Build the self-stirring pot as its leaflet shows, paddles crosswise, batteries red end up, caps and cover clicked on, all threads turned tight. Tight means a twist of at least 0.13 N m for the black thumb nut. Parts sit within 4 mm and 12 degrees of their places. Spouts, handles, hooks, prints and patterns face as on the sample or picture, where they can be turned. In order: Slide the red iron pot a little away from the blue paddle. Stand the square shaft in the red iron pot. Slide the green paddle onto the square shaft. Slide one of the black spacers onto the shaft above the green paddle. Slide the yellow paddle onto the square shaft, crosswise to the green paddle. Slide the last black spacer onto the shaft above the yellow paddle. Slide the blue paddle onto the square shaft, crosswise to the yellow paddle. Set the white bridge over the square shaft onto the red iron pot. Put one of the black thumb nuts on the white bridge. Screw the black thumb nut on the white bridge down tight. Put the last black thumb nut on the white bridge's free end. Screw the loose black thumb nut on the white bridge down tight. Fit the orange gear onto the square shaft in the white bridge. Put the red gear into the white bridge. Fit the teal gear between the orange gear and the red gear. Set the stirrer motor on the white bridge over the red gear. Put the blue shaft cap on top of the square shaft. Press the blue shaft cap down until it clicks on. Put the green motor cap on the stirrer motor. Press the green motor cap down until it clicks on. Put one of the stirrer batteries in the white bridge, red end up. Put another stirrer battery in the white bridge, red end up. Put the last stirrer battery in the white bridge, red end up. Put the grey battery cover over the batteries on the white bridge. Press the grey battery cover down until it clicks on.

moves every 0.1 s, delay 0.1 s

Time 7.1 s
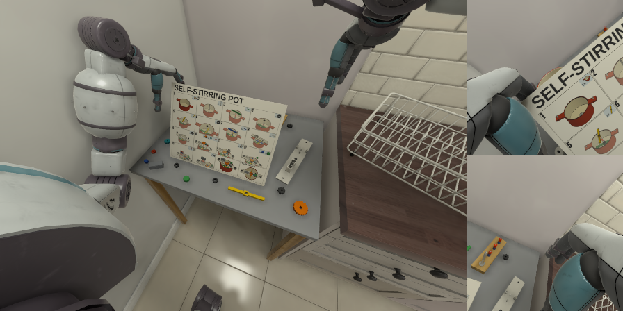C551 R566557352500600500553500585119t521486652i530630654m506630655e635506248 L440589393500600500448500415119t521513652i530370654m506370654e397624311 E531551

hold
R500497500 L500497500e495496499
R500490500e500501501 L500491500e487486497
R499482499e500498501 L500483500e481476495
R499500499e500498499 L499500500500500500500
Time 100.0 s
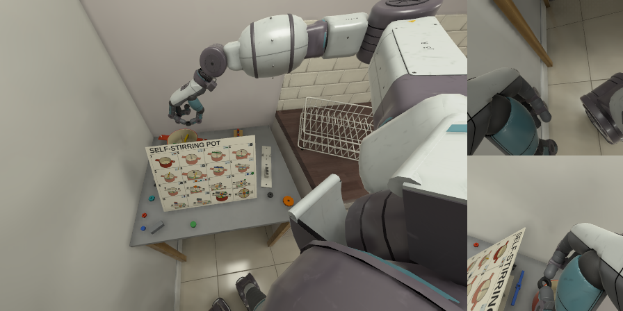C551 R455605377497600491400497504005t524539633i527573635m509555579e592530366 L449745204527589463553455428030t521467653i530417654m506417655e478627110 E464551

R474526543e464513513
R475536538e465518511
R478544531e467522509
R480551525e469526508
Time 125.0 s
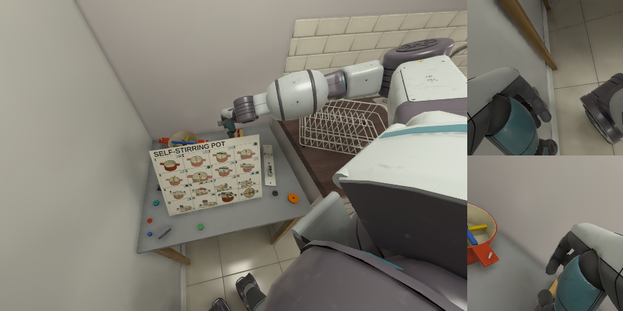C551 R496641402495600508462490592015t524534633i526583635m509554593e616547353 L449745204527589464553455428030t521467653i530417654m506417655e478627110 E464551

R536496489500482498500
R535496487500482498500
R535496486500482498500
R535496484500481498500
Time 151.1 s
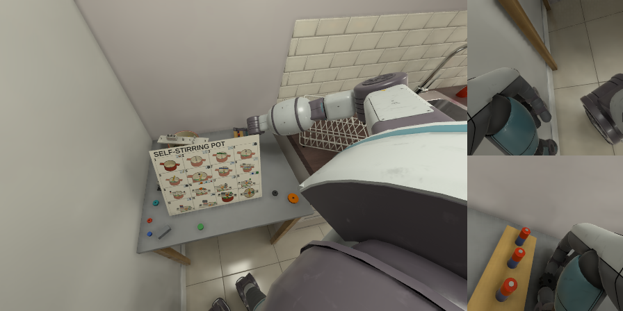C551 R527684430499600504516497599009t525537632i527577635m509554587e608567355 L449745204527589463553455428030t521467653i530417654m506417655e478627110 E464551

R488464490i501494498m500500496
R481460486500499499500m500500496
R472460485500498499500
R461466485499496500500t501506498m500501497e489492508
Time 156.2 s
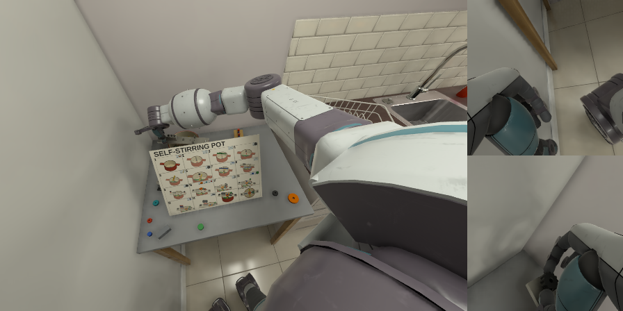C551 R402663411497600503449496586013t520535632i532581635m509555584e526574369 L449745204527589464553455428030t521467653i530417654m506417655e478627110 E464551

Rt490505500i507494500m500500502
Rt498506500i502494500
Rt502507499i497493499
Rt505508498i496493498m500500501
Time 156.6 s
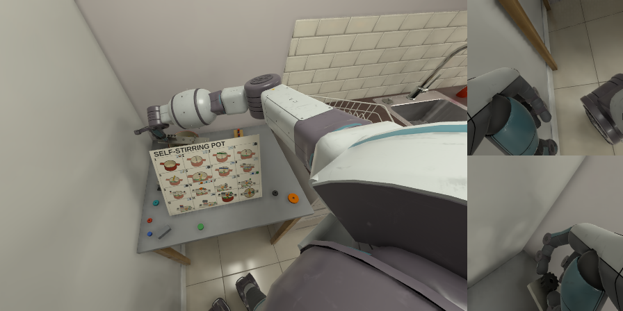C551 R402663411497600503449496586004t510540633i541573635m509555586e526574369 L449745204527589464553455428030t521467653i530417654m506417655e478627110 E464551

Rt505505499
Rt505504499i497497498m500500501
Rt505503498i495498498
Rt507503498i494498498m500500501
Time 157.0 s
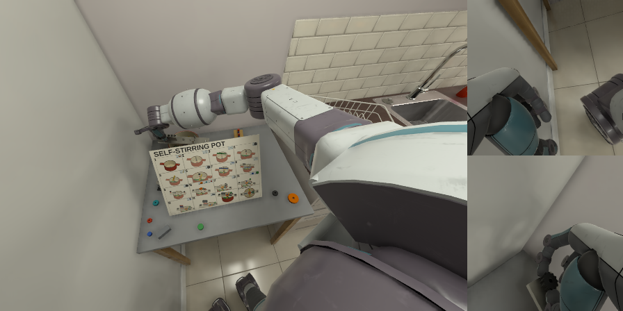C551 R402663411497600503449496586002t513541633i539572635m509555587e526574369 L449745204527589464553455428030t521467653i530417654m506417655e478627110 E464551

Rt508502498i494498498
Rt509503498i494497498
Rt509504498i494497498
Rt508504498i495496498
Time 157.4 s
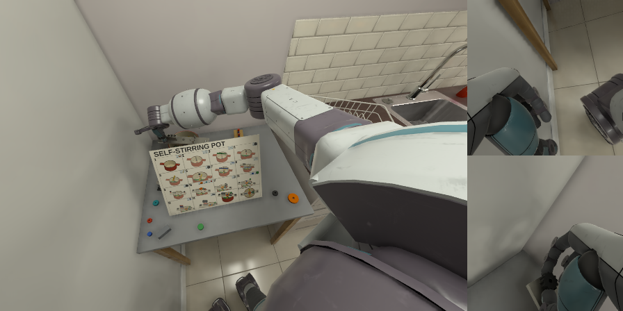C551 R402663411497600503449496586008t520538633i531576636m509555588e526574369 L449745204527589464553455428030t521467653i530417654m506417655e478627110 E464551

Rt506505498
Rt503500499i499500499
Rt501498499i499504499
Rt500498499
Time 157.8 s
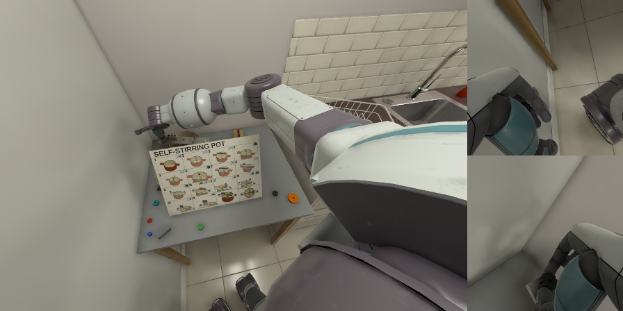C551 R402663411497600503449496586010t526536633i526578635m509555588e526574369 L449745204527589464553455428030t521467653i530417654m506417655e478627110 E464551

Rt496499499i503502500
Rt489501500i509499500
Rt485503500i514496500
Rt487505500i512494500
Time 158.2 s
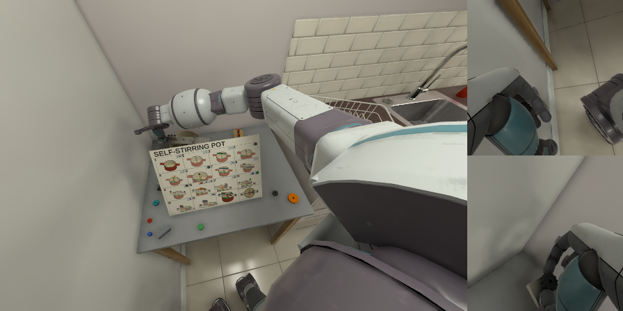C551 R402663411497600503449496586012t518535633i533580635m509555588e526574369 L449745204527589464553455428030t521467653i530417654m506417655e478627110 E464551

Rt494505500i505494500
Rt501507500i499493499
Rt504508499i496493498
Rt505506499i496494499
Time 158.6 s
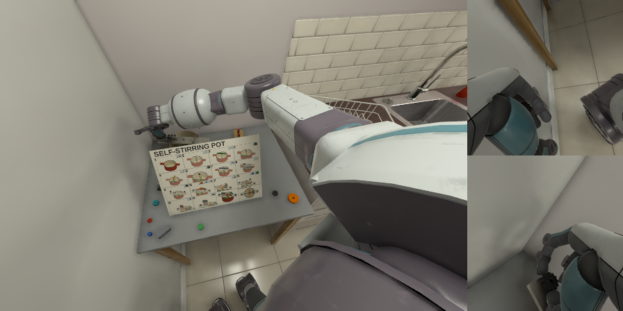C551 R402663411497600503449496586002t511541633i540572635m509555588e526574369 L449745204527589464553455428030t521467653i530417654m506417655e478627110 E464551

Ri496496499
Rt505503498i496497498
Rt506503498i495498498
Rt508503498i495498498
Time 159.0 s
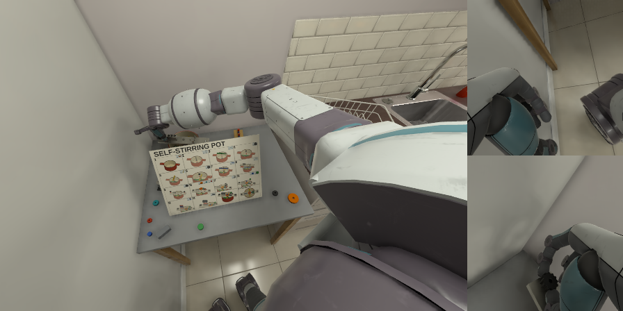C551 R402663411497600503449496586003t513540633i537572635m509555588e526574369 L449745204527589464553455428030t521467653i530417654m506417655e478627110 E464551

Rt509503498i494498498
Rt509504498i494497498
Rt508504497i494496497
Rt507505497
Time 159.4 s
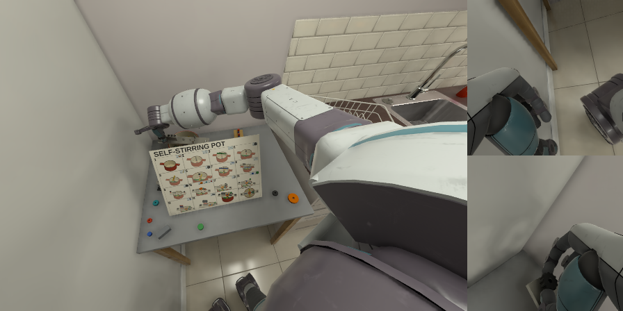C551 R402663411497600503449496586008t521537633i530576636m509555588e526574369 L449745204527589464553455428030t521467653i530417654m506417655e478627110 E464551

Rt504500499i498500499
Rt502499499i499503500
Rt501498499i499504500
Rt498498499i501503499
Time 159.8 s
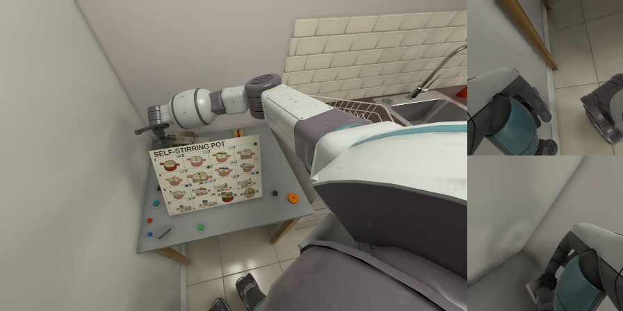C551 R402663411497600503449496586011t526535633i526579635m509555588e526574369 L449745204527589464553455428030t521467653i530417654m506417655e478627110 E464551

Rt492500500i507500500
Rt486502500i512497500
Rt485505500i513494500
Rt491505500i508494500
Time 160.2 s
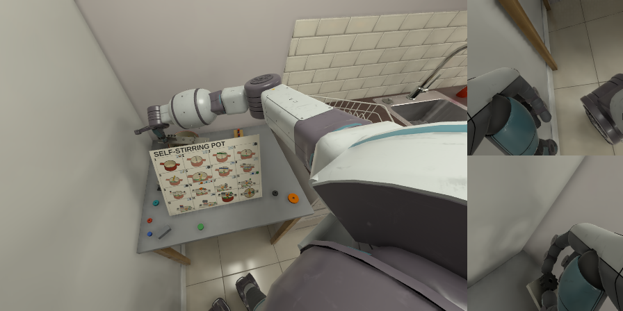C551 R402663411497600503449496586011t515536633i536579635m509555588e526574369 L449745204527589464553455428030t521467653i530417654m506417655e478627110 E464551

Rt498506500i501494499
Rt503507499i497493498
Rt505508498i496493498
Rt505505499
